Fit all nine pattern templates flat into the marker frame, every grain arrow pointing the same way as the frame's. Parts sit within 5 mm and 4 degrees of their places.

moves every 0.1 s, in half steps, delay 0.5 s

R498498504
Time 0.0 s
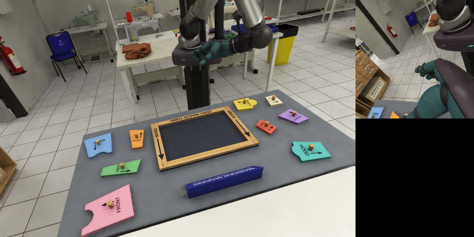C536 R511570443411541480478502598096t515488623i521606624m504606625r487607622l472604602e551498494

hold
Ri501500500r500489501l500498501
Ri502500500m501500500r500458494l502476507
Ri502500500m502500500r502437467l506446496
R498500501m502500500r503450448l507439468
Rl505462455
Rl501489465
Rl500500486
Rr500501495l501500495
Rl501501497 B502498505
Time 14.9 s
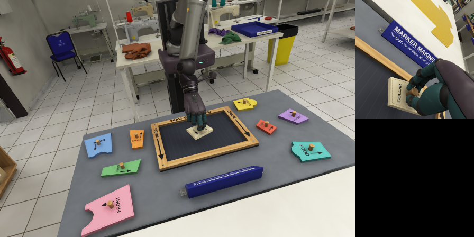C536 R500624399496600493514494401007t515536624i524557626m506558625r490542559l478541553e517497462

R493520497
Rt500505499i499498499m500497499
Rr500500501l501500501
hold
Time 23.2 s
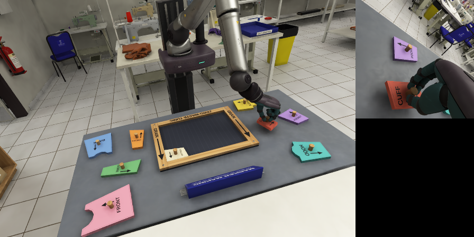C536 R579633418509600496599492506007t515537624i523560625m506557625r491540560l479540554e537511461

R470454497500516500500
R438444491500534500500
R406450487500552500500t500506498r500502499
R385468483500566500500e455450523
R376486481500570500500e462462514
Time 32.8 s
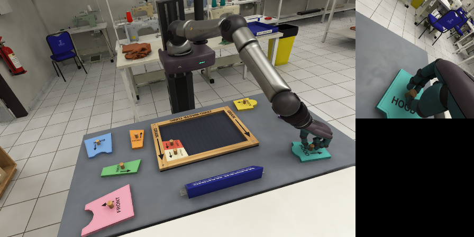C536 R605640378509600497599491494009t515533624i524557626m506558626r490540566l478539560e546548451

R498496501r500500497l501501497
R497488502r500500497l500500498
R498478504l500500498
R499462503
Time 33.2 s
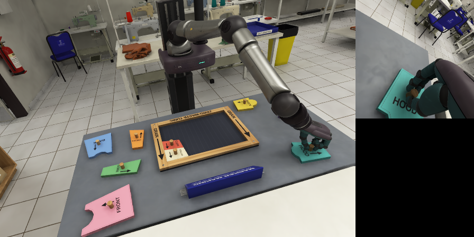C536 R605641378509600496599491494007t515534624i524555625m506557625r490540565l479539558e546548451

R499452503t500506498r500501498l500501498
R497460502
hold
R497492502t501507498i499497499r499501499l500501499
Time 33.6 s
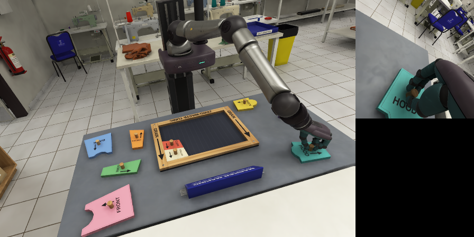C536 R605639378509600496599491494007t515534624i524555625m506557625r490540561l479539555e546547451

Rm500497499r499501498l500501499
Rl500501499
R497494502r500501498
R486476504499504498500
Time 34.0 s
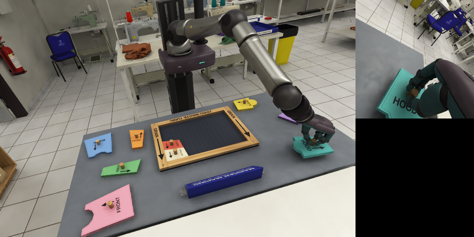C536 R605633378509600496599491493007t515534624i524555625m506557625r490541559l479540553e546543452

R471454506499510498500
R436444513499524498500
R398448520500536500500
R368466526500546500500
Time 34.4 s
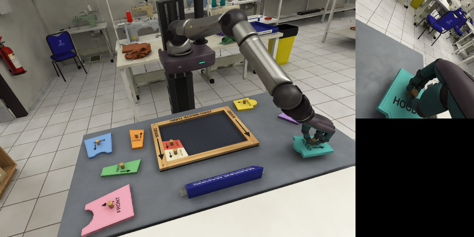C536 R605633378509600496599491494007t515534624i524555625m507557625r490542557l478541552e546543452

R353484528500550500500
R349496529498552501500
R347500530501554502500
R350498530501554502500
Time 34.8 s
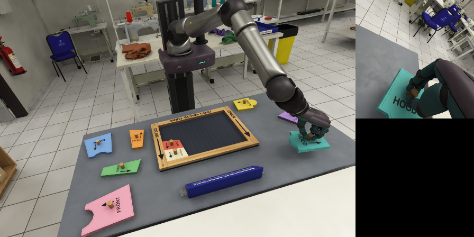C536 R596625380509599495598490482007t515534624i524555625m507557625r490542557l478541552e545529456

R350500530501554502500
R349500529498554501500
R349500529498554501500
R349498529501554502500e484478512
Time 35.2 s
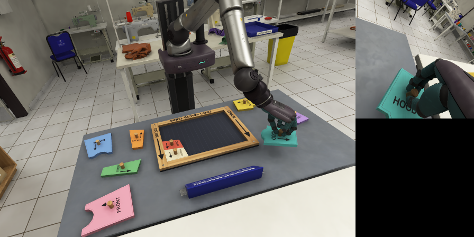C536 R570623385507599492587490452007t515534624i524555625m507557625r490542557l478541552e538512461

R351498527501552502500
R352498526500552500500
R352502526498552501500
R360518527498552501500e499516482
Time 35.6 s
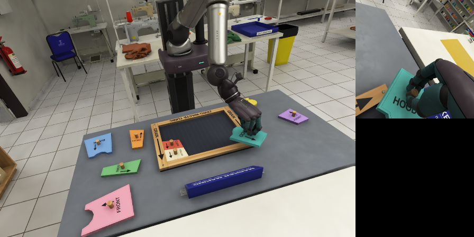C536 R544624390504599489567489426007t515534624i524555625m507557625r490542557l478541552e532504464

R372538524499546503500e508538467
R406554519501534502500e516556457
R442556512501520502500
R473540505
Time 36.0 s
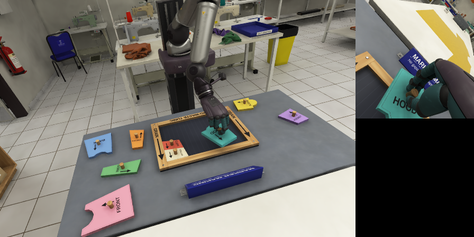C536 R518624395501599489540490409007t515534624i524555625m507557625r490542557l478541552e529502464

hold
R498504501
hold
hold
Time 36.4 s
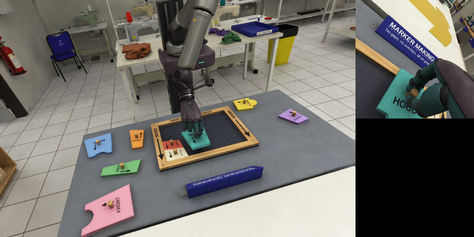C536 R500632398498599489518490402007t515534624i524555625m507557625r490542557l478541552e531509458

hold
hold
R501500502
hold
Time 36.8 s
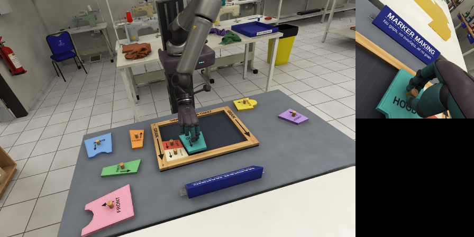C536 R499634398497599489517490402007t515534624i524555625m507557625r490542557l478541552e531512456

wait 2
R497504502497502499500
R496510500
R495516499
R493516497
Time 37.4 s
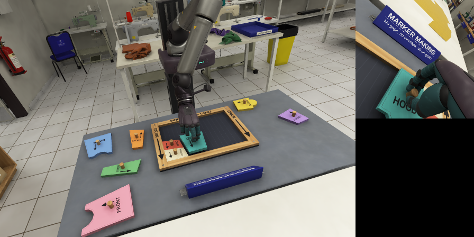C536 R499635398497599489517490402007t515534624i524555625m507557625r490542557l478541552e532512456

R494514494
R493510492
R494506494m499496498l500500499
R495504496
hold
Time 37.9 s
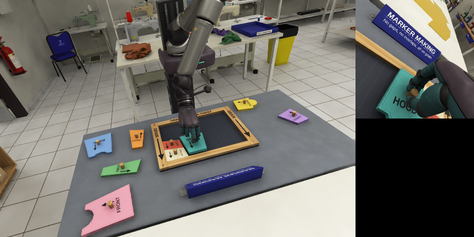C536 R499637398497599488516489402007t515534624i524555625m507557625r490542557l478541552e532515455

hold
hold
Rt500504499i500499500m500499500
Rt500501500i500501500m500501500
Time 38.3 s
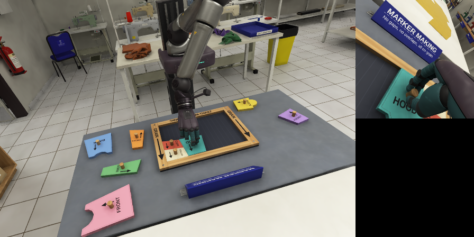C536 R498639397497599488517489402006t515534624i524555625m506556625r490542557l478542552e532517453

R497496499t500498500i500502500m500502500
R497492499t500496500i500504500m500504500
R501468502500498500500t500493500i501511500m500508500r500499502l500500501
R511444507499492498500t500493500i500509500r500499504l501499504
R541432517495474491500t500496500m500505500l500499503e482438536
R573438528491456482500t500501500r500499506l501498505e477450528
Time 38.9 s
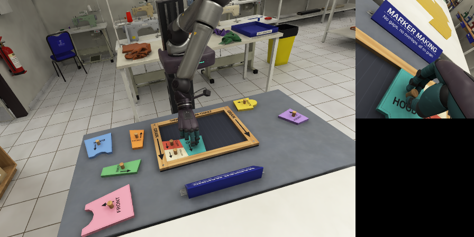C536 R498639397497599488517489402009t515532624i524556625m506557625r490542556l478541551e532517453

R593460535489444474500l500500503
R600478538486440469500r500499505l500500503
R607492538486438473500r500500502l500500502
R618498541489434481500r500500502e510520489
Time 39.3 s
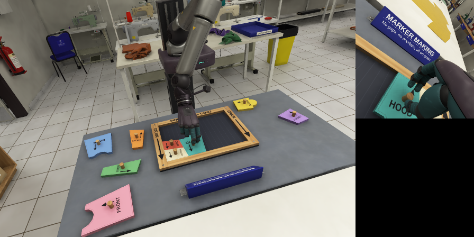C536 R500631397499599487522488403025t515525624i524565625m506565625r490541560l478541554e530509457

R628500542489432490500e530518503
R633500546489430497500
R635498545489430502500l501500501
R635500545489430502500
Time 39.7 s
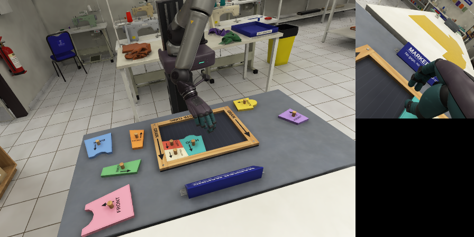C536 R518626403519597482551475417023t515527624i524565625m506565625r490540565l478540558e526507457

R635500542489430502500e545512524
R635498542487430501500e548518525
R635498542487430501500e551520525
R634498543487430501500e548522525
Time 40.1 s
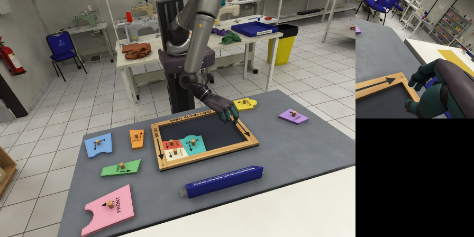C536 R542626410528595486579469447023t515527624i524565625m506565625r490540566l478540559e532509459

R634498543487432501500e550528524
R634498543488432503500
R630496541489434513500
R623498537491438524500
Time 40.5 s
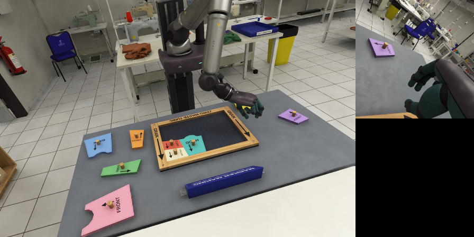C536 R567626417531595492594468487023t515527624i524565625m506565625r490540567l479540560e540511464

R618506536492442533500
R610516534495446534500
R587528527496456524500
R559534520498468513500
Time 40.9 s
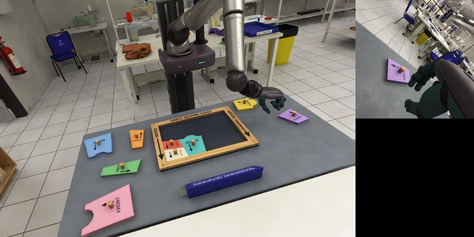C536 R591626424530595498591472529023t515527624i524565625m506565625r490540567l479540560e549516468

R531526512500482504500
hold
R501502502
hold
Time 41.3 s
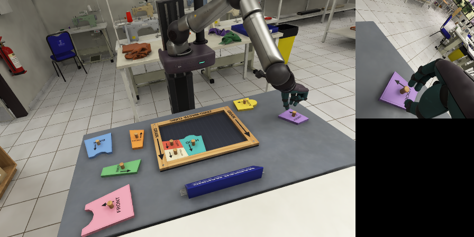C536 R610629430511599502580490559023t515527624i524565625m506565625r490540567l479540560e559526474

hold
R498498501
hold
R498510501
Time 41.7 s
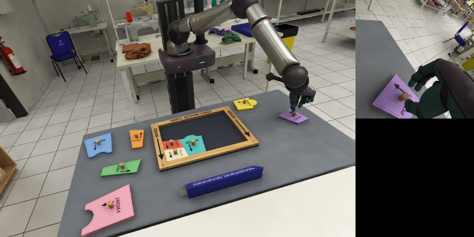C536 R614632431509600503575491565023t515527624i524565625m506565625r490540567l479540560e561532473

R498530501497500499500
R498542501t500504500i500496500m500496500
R498540501
R498528501t500504500i500495500m500496500
R498516501t500504500i500495500m500496500
Ri500495500m500496500
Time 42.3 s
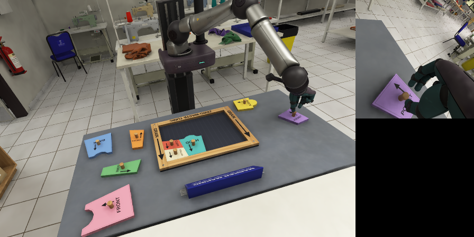C536 R614634431509600503575491565023t515527624i524565625m506565625r490540567l479540560e562533473

R498502501t500504500i500495500m500496500
Rt500504500i500495500m500496500
Rt500499500i499500500m500496500
R497492502m501498500
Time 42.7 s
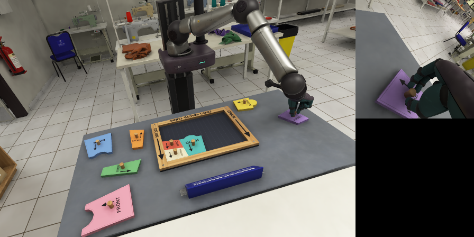C536 R615640431509600502575492565013t515532624i524560625m506561625r490540567l479540560e562537472

R497486502t501505498i499496498m500500499r500500499l500500499
R498472501t501508498m500500499r500500497l500500498
R498456501l500500497
R498454501i499496499r500500497
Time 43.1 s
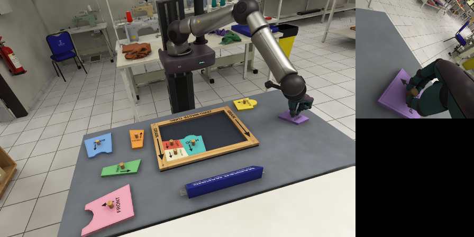C536 R615641431509600502575492565008t515534625i524557626m506556625r490540567l479540560e562538472

R497468502i499495499m500498500r500500497l500500498
Rm500498499r500500497l500501498
Rt501507498i499494498r500500497l501501498
Rt501508498m500498499r500500497l501501498
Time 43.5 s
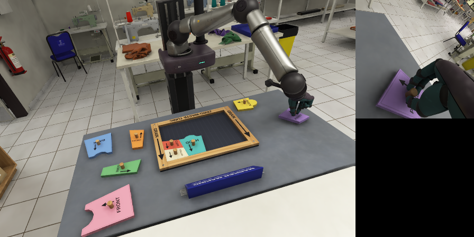C536 R615637431509600502575492565007t515535624i524557625m506556625r490540564l479540558e562535472

Rr500501497l500501498
R494486501500504500500l500500498
R487464498500512500500l500500498
R473448493500528500500t502508498r500501499
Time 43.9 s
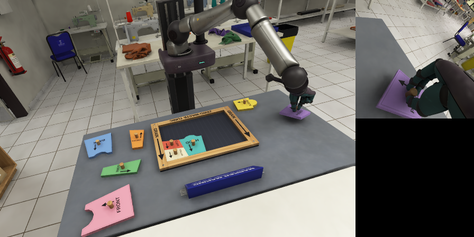C536 R615633431509600502575492565006t515535624i525556626m506556625r490540561l479540555e562533473

R455448488502546499500
R441460484502560499500
R435474481502568499500r499501499
R433486482501570502500
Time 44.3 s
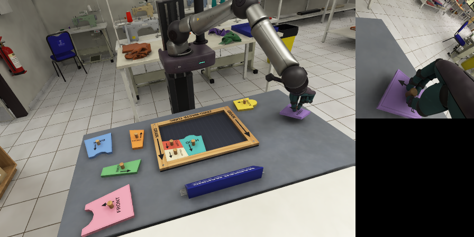C536 R614631430509600502577492563006t514535624i525556626m506556625r490541558l479541552e561530474

R433494482501570502500e483454526
R433498482501570502500e486460527
R433498482500570500500e487464524
R432498480500570500500e487466524
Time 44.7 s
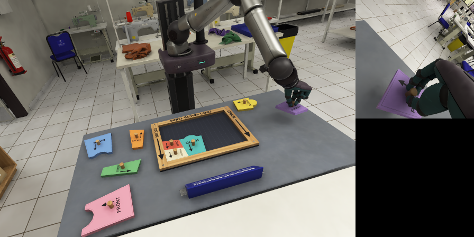C536 R605624428510599500593491536006t515535624i525556626m506556625r490542557l478541552e557518478

R432498480500570500500e488470523
R432500480500570500500e492476526
R433498482500570500500e497482530
R433498482500570500500e504488533
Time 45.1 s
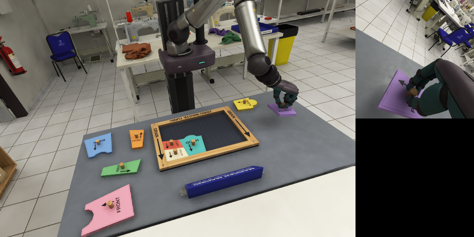C536 R594624424509600497599491493006t515535624i525556626m506556625r490542557l478541552e554510483

R433498482500570500500e509492534
R433498482500570500500e515498536
R434498479500570500500e518504538
R434498479500572500500
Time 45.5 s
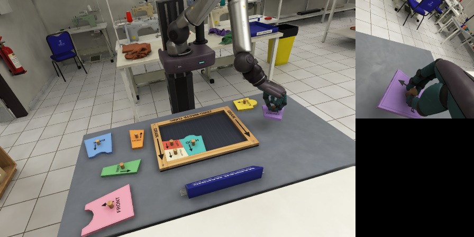C536 R582624421507600494587491452006t515535624i525556626m506556625r490542557l478541552e552505487

R434498479499572498500
R435498481499570498500
R434498479499570498500
R434498479500570500500
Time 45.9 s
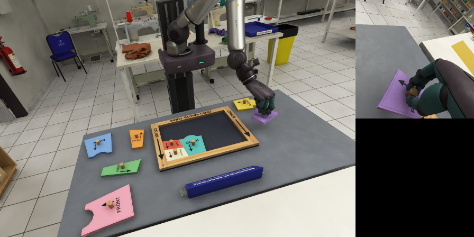C536 R571624417505600492559491420006t515535624i525556626m506556625r490542557l478541552e554504493

R434498479500570500500
R435498481500570500500t503508498
R435498481497570499500
R435498481497572499500
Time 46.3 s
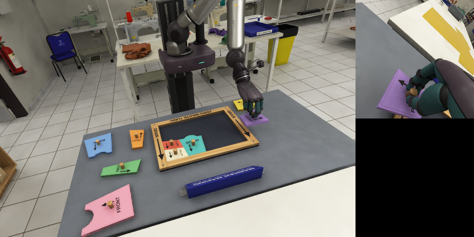C536 R559624413502600491520491402006t515535624i525556626m506556625r490542557l478541552e558506499

R434498479498572501500
R434498479500570500500e513528478
R433498478500570500500e508526467
R434498479499570498500
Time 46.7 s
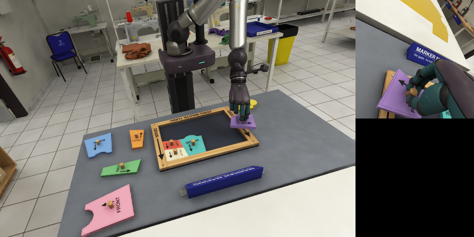C536 R547624410499600491477491403006t515535624i525557626m506556625r490542557l478541552e562510501

R434502479497570499500
R435512481498570501500
R435526481498568501500
R443542483500558500500
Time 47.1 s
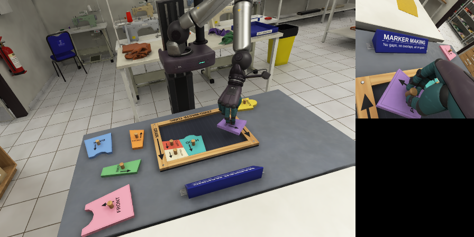C536 R536624406495600492438491422006t515535624i525557626m506556625r490542557l478541552e565516498

R458554488500542500500
R475550494500526500500
R487530498
hold
